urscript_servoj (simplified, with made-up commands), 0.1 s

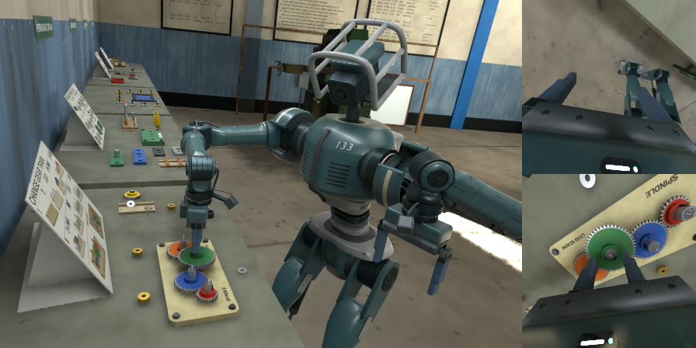R joints 86 27 -87 93 -94 91 -78, 473 -83 87, 0 0 -100, 57 82 0, 45. L joints 148 95 -122 132 -74 113 -139, 272 373 208, -1 0 -100, 0 -100 0, 110. Torso joints 396. Base. Camera 908 662 607, -61 -72 -34, -78 61 10
right: servoj([1.4969, 0.4643, -1.5223, 1.6312, -1.6406, 1.5914, -1.3674])
right: rq_move(151)
left: servoj([2.5856, 1.6554, -2.1239, 2.2971, -1.2998, 1.9668, -2.4203])
left: rq_move(0)
set_torso([0.396])
set_base([0.000, 0.000, 0.0000])

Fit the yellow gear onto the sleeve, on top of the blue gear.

right: servoj([1.5286, 0.5678, -1.4954, 1.6895, -1.6048, 1.6287, -1.3954])
right: rq_move(134)
left: servoj([2.5860, 1.6543, -2.1236, 2.2973, -1.2988, 1.9667, -2.4192])
